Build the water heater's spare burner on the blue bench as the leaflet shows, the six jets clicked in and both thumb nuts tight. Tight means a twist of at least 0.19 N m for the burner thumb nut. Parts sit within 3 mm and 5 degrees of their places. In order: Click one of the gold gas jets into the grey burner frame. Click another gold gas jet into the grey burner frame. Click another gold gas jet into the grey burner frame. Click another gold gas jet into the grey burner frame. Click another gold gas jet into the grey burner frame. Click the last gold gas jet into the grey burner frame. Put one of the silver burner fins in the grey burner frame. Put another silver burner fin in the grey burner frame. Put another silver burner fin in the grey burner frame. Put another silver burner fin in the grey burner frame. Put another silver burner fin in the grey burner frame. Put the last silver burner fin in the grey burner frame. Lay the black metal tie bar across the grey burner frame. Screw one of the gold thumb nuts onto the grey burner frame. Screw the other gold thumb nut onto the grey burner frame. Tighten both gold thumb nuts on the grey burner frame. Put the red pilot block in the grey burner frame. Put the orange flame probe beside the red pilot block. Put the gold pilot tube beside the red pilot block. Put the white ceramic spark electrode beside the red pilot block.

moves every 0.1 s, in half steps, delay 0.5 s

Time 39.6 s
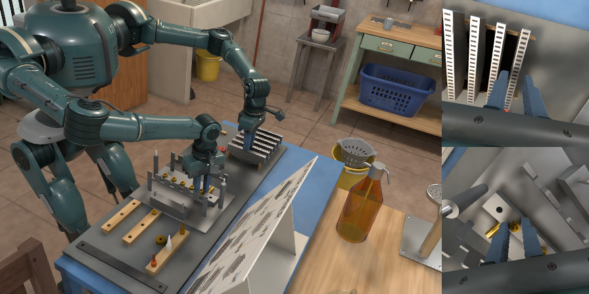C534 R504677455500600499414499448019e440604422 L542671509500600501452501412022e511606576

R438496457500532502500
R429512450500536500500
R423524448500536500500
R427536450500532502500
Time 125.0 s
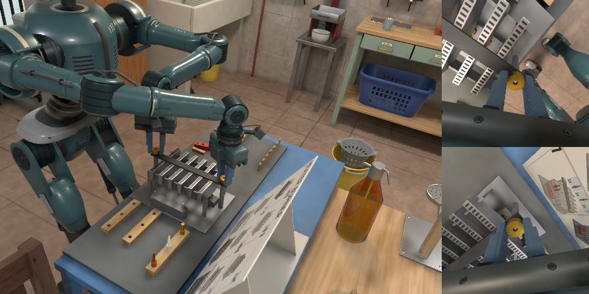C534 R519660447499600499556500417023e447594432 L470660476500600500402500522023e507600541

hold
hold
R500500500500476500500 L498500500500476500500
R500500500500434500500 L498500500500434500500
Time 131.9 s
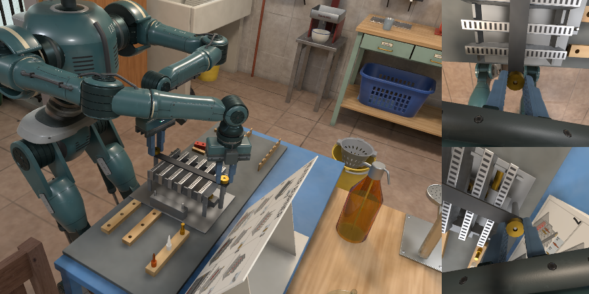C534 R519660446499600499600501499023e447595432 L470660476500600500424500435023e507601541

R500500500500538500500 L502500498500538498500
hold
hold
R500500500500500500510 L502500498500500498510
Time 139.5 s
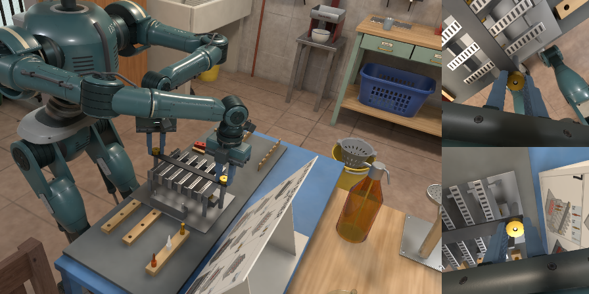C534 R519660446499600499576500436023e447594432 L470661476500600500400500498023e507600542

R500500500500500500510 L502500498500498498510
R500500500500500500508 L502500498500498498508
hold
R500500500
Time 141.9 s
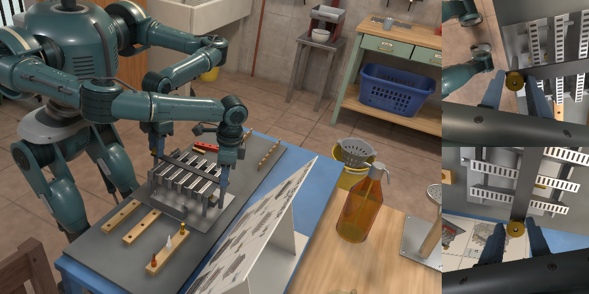C534 R519660447500600499487501599031e447597431 L470661476500600501575500434031e507602541

R500500500500396500500 L500500500500398500500
R500500500500396500500 L500500500500396500500
R500500500500396500500 L500500500500394500500
R500500500498396500500 L500500500500396500500
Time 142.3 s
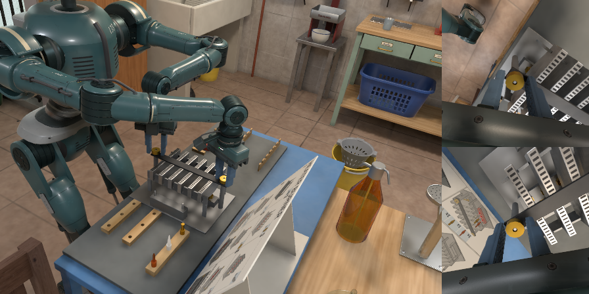C534 R519660447500600500421500561031e447598431 L470661476500600500600500507031e507603542

R500500500498402500500 L500500500500402500500
R500500500500440500500 L500502500500440500500
R500502500500480500500 L500502500500480500500
R500500500500496500500 L500500500
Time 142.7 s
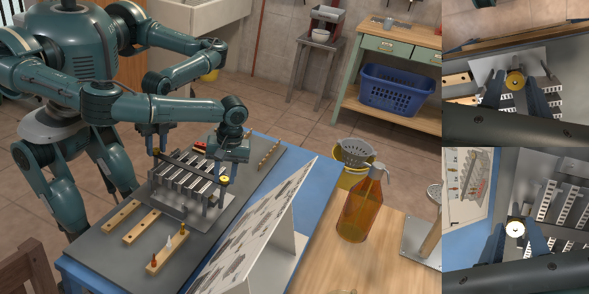C534 R519660447500600500401500487031e447599431 L470661476500600500566500575031e506605542

R500500500500500500469 L500500500500500500469
hold
hold
hold
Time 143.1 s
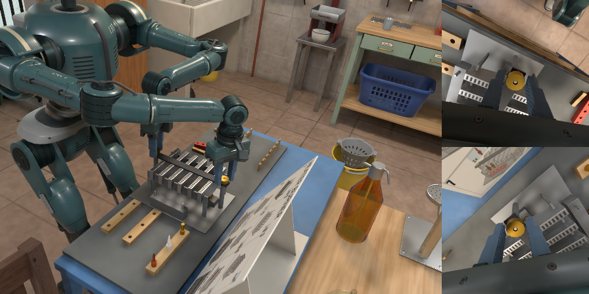C534 R519660447500600499417499444031e447599431 L470661476500600500525500597031e506606542

R500500500500508500500 L500500500500508500500
R500500500500546500500 L500500500500542500500
R500500500500586500500e502492500 L500500500500578500500
R500500500500606500500 L500500500500596500500
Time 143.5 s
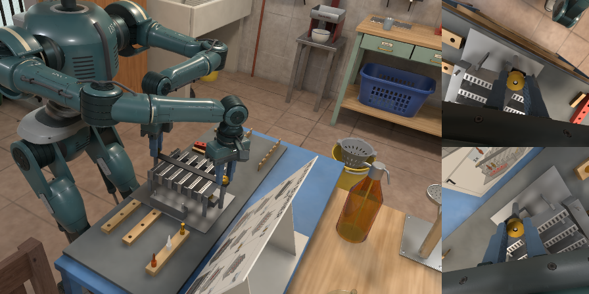C534 R519660447500600499417499444023e447599431 L470661476500600500525500597024e506606542

R500500500502610500500 L500500500500600498500
R500500500502610500500 L500500500500600498500
R500500500500610500500 L500500502500602500500
R500500500500610500500 L500500502500602500500
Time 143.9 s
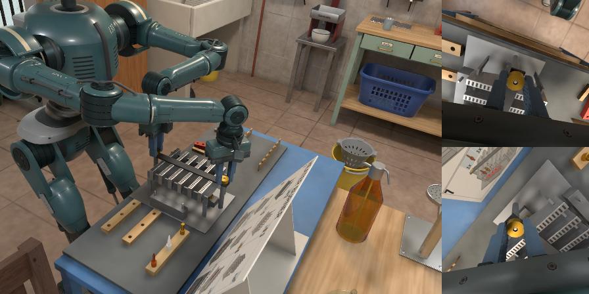C534 R519660447500600499403499474023e447598431 L470661476500600500553500585023e506605542

R500500500500610500500 L500500502502600500500
R500500500500610500500 L502500502502600500500
R500500500500608500500 L502500502500598498500
R500500500500610500500 L502500502500600498500
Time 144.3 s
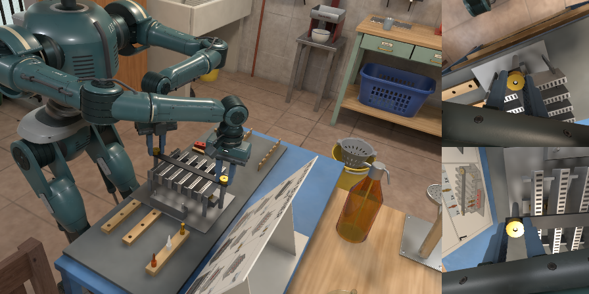C534 R519660447499600499415500553023e447598432 L470661476500600500597500525023e506604542

R500500500500610500500 L502500502500600498500
R500500500500610500500e500490498 L502500502502600498500e502496500
R500500500500610500500 L502500502502600498500
R500500500500608500500 L502500500500600498500
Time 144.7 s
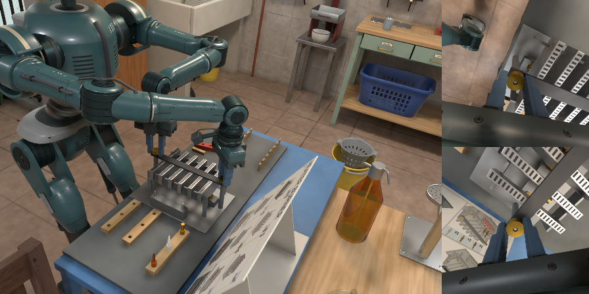C534 R519660447499600499481501598023e447597432 L470661476500600500588500452023e507603541

R500500500500610498500 L502500500500600500500
R500500500500610498500 L504500500500600500500
R500500500502610500500 L504500500500600498500
R500500500502610500500 L504500500500600498500
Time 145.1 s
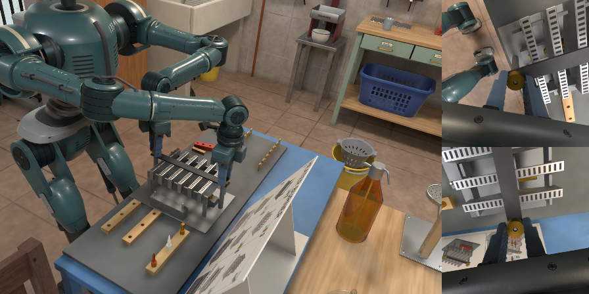C534 R519660447499600499560501580023e447596432 L469661476500600500532500405023e507602541

R500500500500602500500 L502500500500592498500
R500500500500566500500 L502500500500560498500
hold
hold
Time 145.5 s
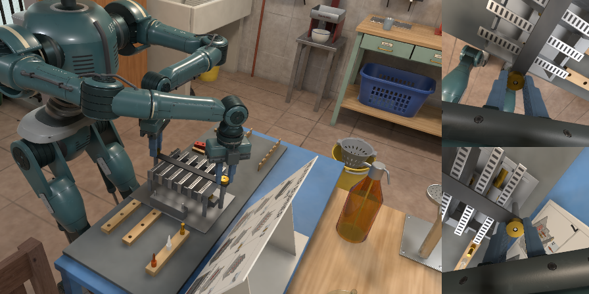C534 R519660447499600499599501510023e447595432 L469661476500600500458500409023e507601541

hold
R500500500500502500510 L500500500502502500510
R500500500500502500508 L500500500502502500508
hold
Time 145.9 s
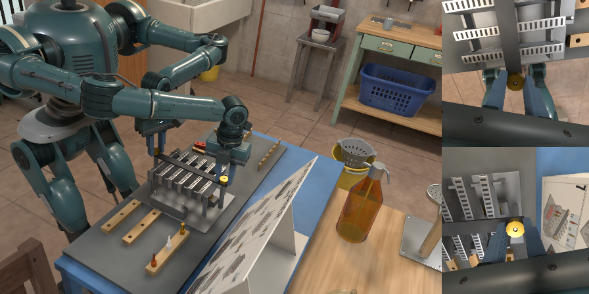C534 R519660447499600499593500463024e447595432 L470661476500600500423500436024e507600541

hold
R500488500 L502488500
R498468498 L502468502
R484462479500496500491 L513464517498494500500
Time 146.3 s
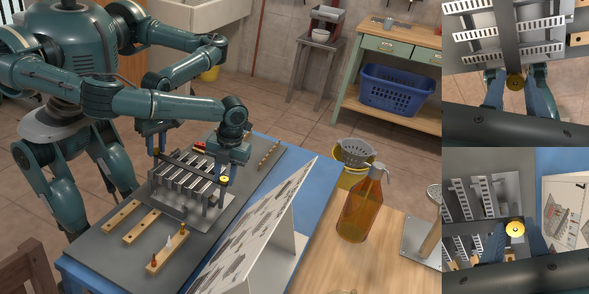C534 R519660447499600499593500462032e447595432 L470661476500600501423501436032e506600541

R464476449500490500500 L534476541500484500500
R449496426500484500500 L551496560500476500500
R443514417500482500500 L560516569500474500500
R440524413500482500500e440500433 L563528577500472502500
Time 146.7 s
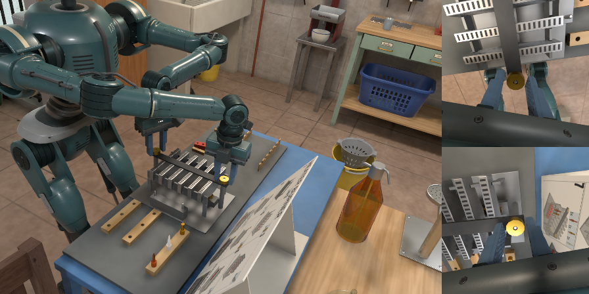C534 R519657446500600499593500462032e447593432 L470658476501600501423501437032e507599541

R440528413500482502500 L563530577500472502500e508506594
R438526411500482502500 L565530577500470500500e502504596
R440526415500482500500 L565528577502472500500
R440526413500482500500 L565530579502472500500
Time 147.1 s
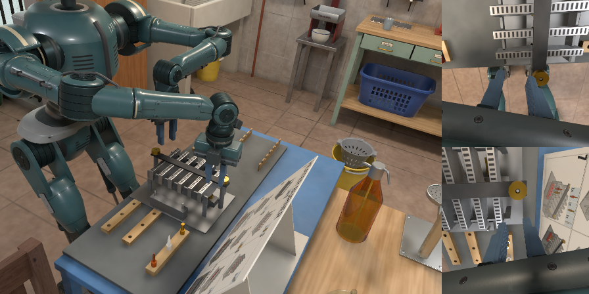C534 R509655432500600499596500472023e437591418 L480656488501600500433500425032e511598556

R440526415500482500500 L563530575500472500500
R440532415500482502500 L562534573500472500500
R445538420500484502500e450510476 L556540567502472500500
R459542439500488500500 L542544551502480500500
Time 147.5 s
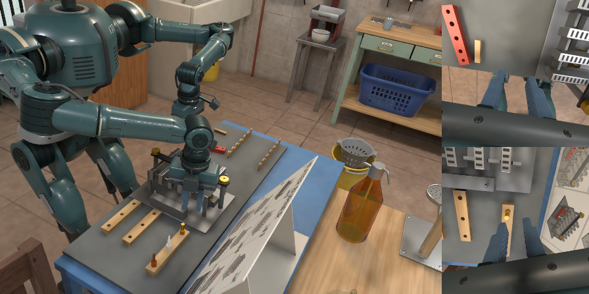C534 R495661414500600500599500486023e423593405 L494663505500600500451500413032e512600578

R477546468500494500500 L522546528500490498500
R491538489 L509536509500498498500
hold
R500502500 L500502500
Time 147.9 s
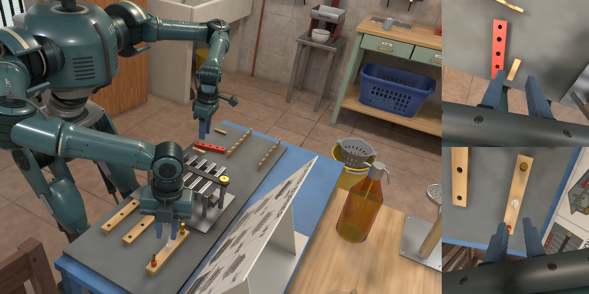C534 R482668396499600500600501499023e411596398 L507670521499600500471500404032e508603595

hold
hold
L500516500
L500532500
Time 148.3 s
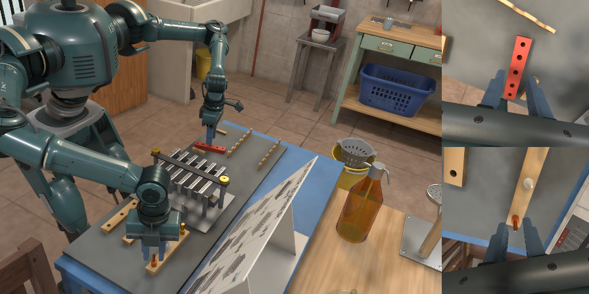C534 R479676391499600501600501502023e409599398 L511678525500600501475500403032e507605597

L500538500
L500532498
L500518498
L500506500
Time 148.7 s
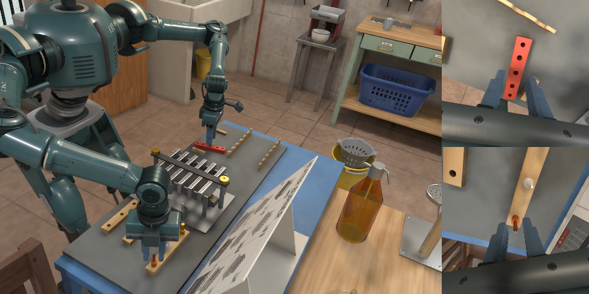C534 R479675391499600500600501502023e409599398 L511679525500600500475500403032e507606597

hold
hold
L500500500500500500468
hold
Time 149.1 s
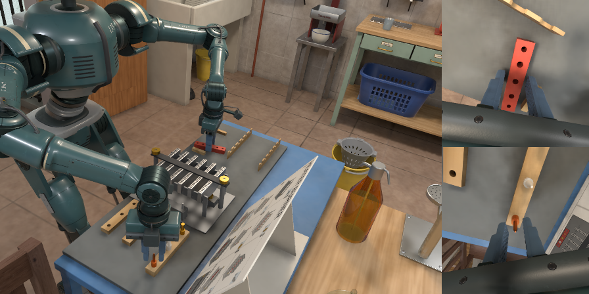C534 R479675391499600500600501502023e409599398 L510685524500600501475501403032e507609596

hold
hold
hold
hold
L500488500
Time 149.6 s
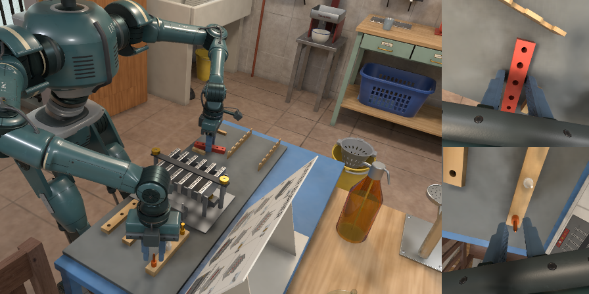C534 R479675391499600500600501502023e409599398 L510685525500600501475501403022e507609596

L500466500
L497440492
L492418477
L486414457500502500500
L478424434502506500500
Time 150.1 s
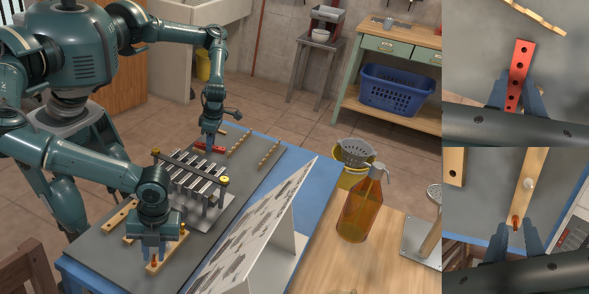C534 R479675391499600500600501502023e409599398 L510685525500600501475501403022e507608596

L473444416502508500500e523474416
L470462406502510500500e520476400
L467474400502510500500
L467478398502510500500
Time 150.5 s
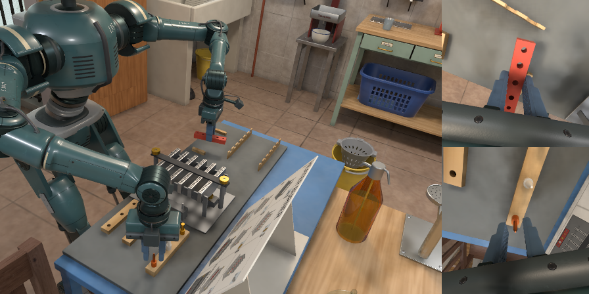C534 R479675392499600500600501502023e409599398 L509669520500600500474500403022e508603594

L467480398502508498500
L467482398500508498500
L465482397500508500500
L467480398500508500500
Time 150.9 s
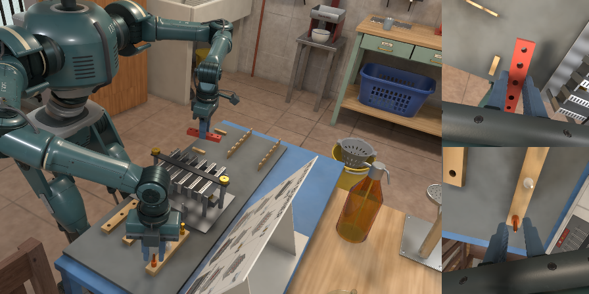C534 R479676391499600500600501502023e409599398 L502659500501600502467502406022e512598573

L469480398502510498500
L467480398502510498500
L467492400500510498500
L470510402500510498500
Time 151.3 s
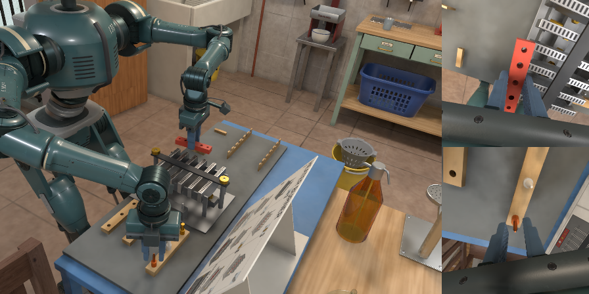C534 R479675391499600500600501502023e409599398 L495655477501600504462504408022e509597549

L475538416500508498500
L483570441
L493578468
L499566488
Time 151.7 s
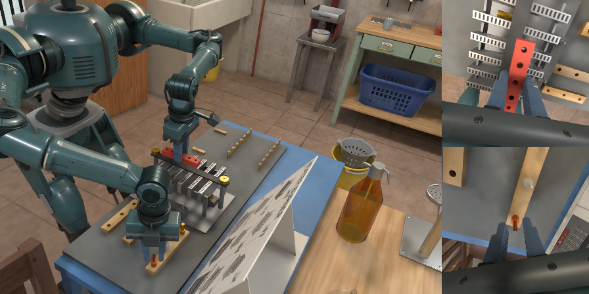C534 R479675391499600500600501502023e409599398 L488652455502600505455506411022e499595526

L502542498
L502518502
L502504502
hold
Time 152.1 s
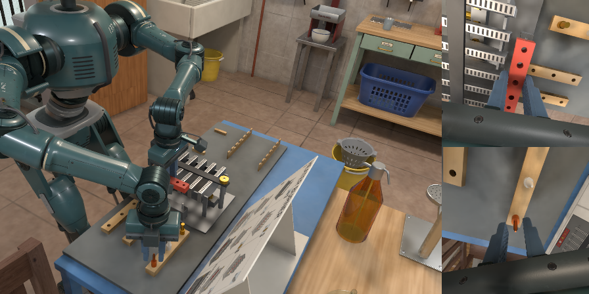C534 R479675391499600500600501502023e409599398 L483664442503600506452507413022e487602513

L500500500
R500506500 L500502500
R500518500 L500504500
R500526500 L502508500
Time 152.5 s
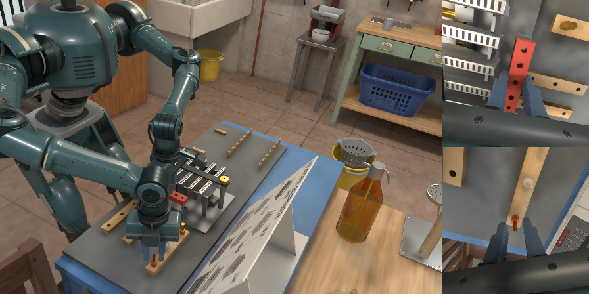C534 R479675391499600500600501502023e409599398 L483669441503600505452506412022e487605513

R498528500 L502512500
R498520500 L500516500
R500508500 L500518500
L500518500
L500516500
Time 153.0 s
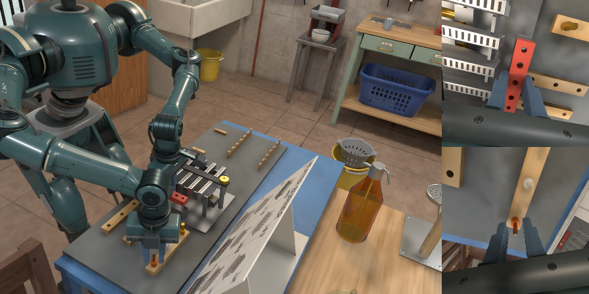C534 R479679391499600500600501502023e409600398 L483670441503600505452506412022e487605513

L500510500
L500504500
hold
hold
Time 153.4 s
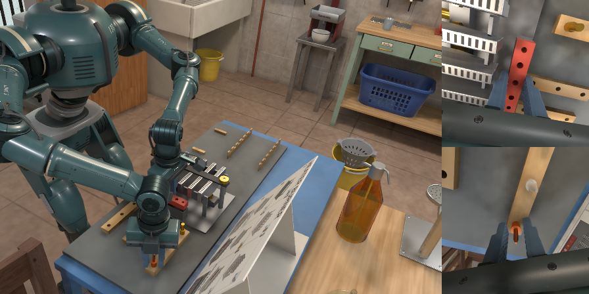C534 R479681391499600500600501502023e410602398 L484674442503600505452506413022e486607513

R500500500500500500477 L500504500500500500510
L500504500500500500504
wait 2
R500500500
hold
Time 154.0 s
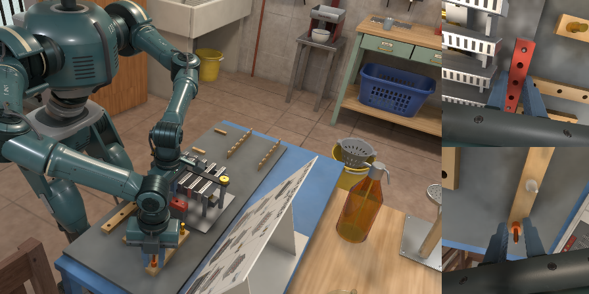C534 R479681392499600500600501502023e410602398 L484675442503600505452506413022e486608513

L500488500
L500470500
R500490500 L498446498
R500472500 L498424498
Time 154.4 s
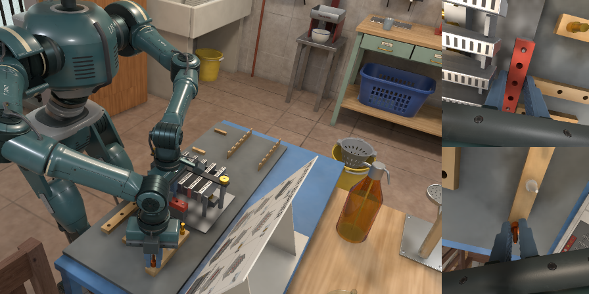C534 R479681391499600500600501502012e410602398 L484676441503600505452506413025e486608513

R499452512 L503420516500500500524
R499440534 L514432547
R497446562 L524450572498500502500
R495462587 L528468588
R495474601e506480503 L530478594498500502500
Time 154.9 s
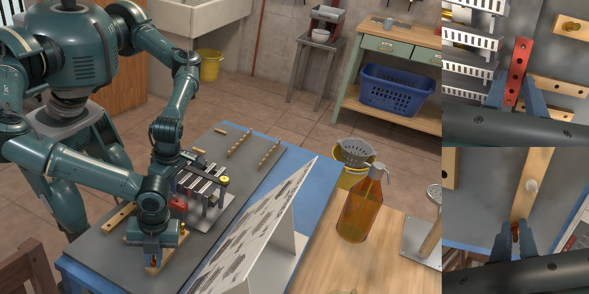C534 R479680392499600500600501502012e409601398 L483667441503600505452506413026e487602513

R495478603e513476507 L530480596
R493480605 L530480596498500502500
R493480605 L530482596
R495484603 L530482594500500502500
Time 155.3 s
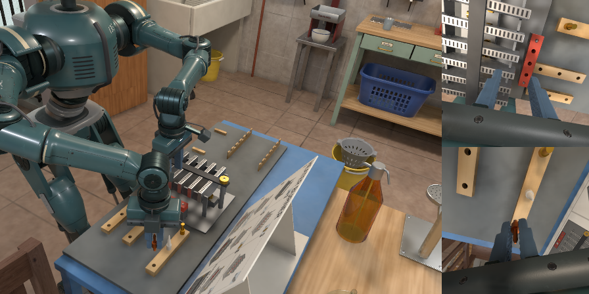C534 R479669401500600500600500502012e407595397 L487654452503600504452505413048e499596527

R494492599 L530482596500500504500
R495508577 L530486594498500504500
R498528544 L530496590
R500532518 L522510568
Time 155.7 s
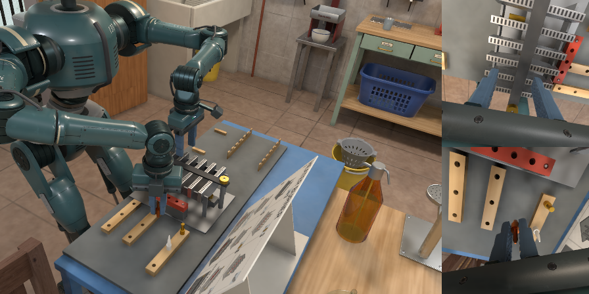C534 R477664424499600500600501501012e411591399 L494649473502600502452503413050e509594548

L511528537
R500504500 L503530514
L502516504500500500500
hold
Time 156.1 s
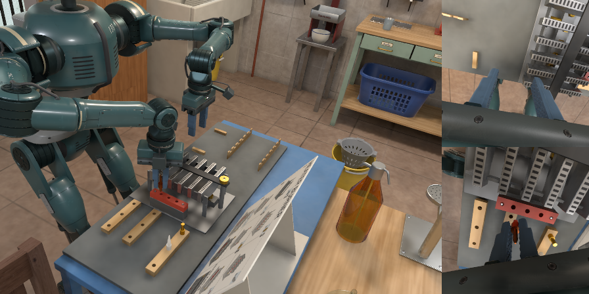C534 R477664442499600499600501502012e418591402 L500646493500600500452500412050e512593570

hold
hold
R500504498
R500506498
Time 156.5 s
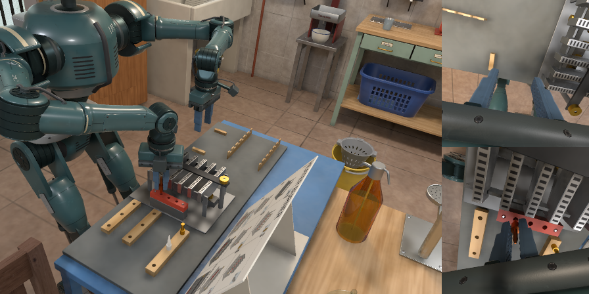C534 R477667443499600500600501501012e418592403 L503650501500600501452501413050e512596575

R500510500
R500512500
R500514500
R500516500
R500514500
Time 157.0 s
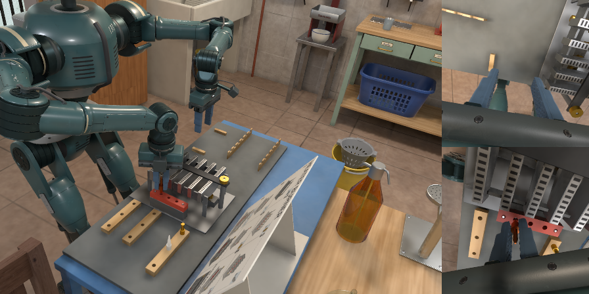C534 R477668443499600500600501502012e418593403 L503651501500600500452500413050e512596575

R500510500
R500506500
hold
hold
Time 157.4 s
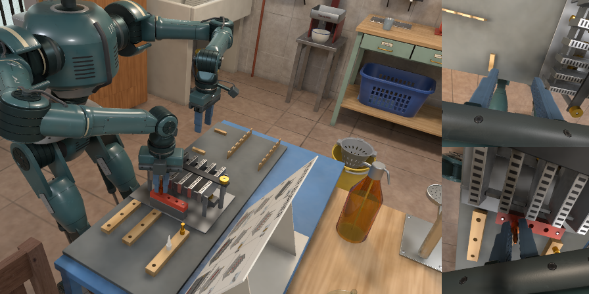C534 R477670443499600500600501502012e419594403 L503651501500600501452500412050e512596575

R500504500500500502510
R500504500500500502505
hold
hold
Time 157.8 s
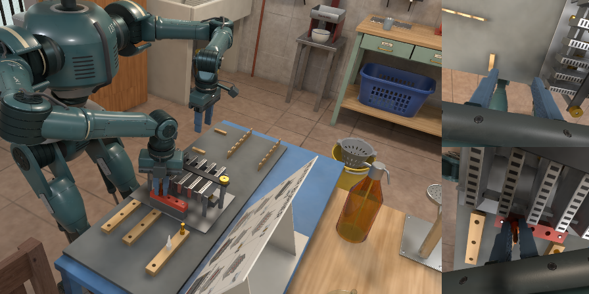C534 R477672443499600500600501502012e419595403 L503651501500600500452500413050e512596575

R502492500
R502474500
R504450496500496498500
R507432489500490498500e492466499
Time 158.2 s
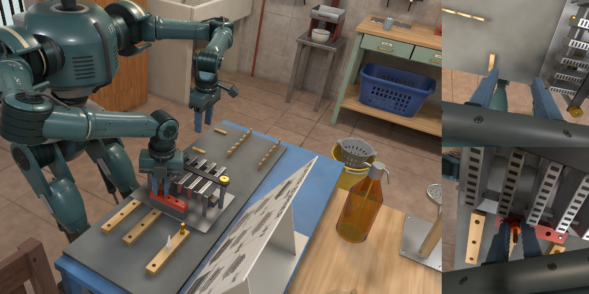C534 R476672443498600500600502502017e419595403 L503651501500600500452500413050e512596575

R514436481500484500506e494466501
R522456470500480500500
R526482458500476500500
R534504449500470500500
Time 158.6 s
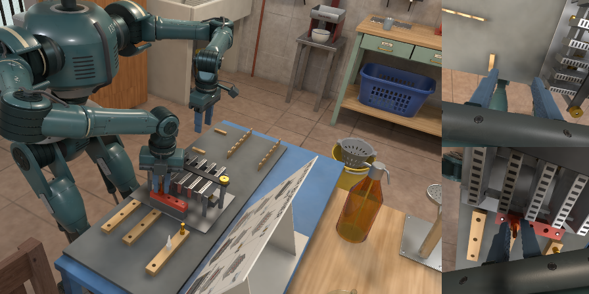C534 R477665443499600500600501504017e418592403 L503651501500600501452500413050e512596575

R539526442500468500500
R545542436500466500500
R543552436500468500500
R535558445500470500500
